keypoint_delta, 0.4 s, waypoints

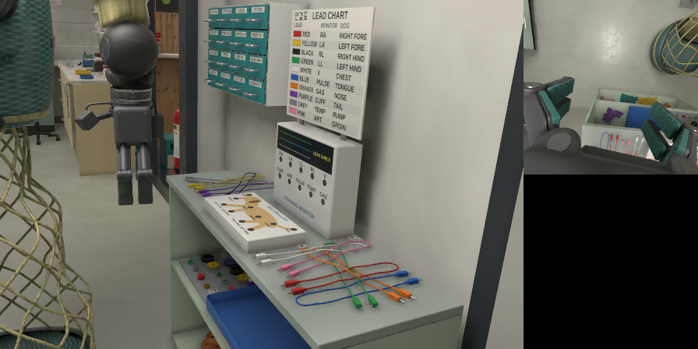R -202 265 755, 0 100 0, -27 0 96, 112. Base. Camera 1328, 1 29 96, 100 -4 0

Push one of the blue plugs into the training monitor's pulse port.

R501501500499499500500500500 B500500605
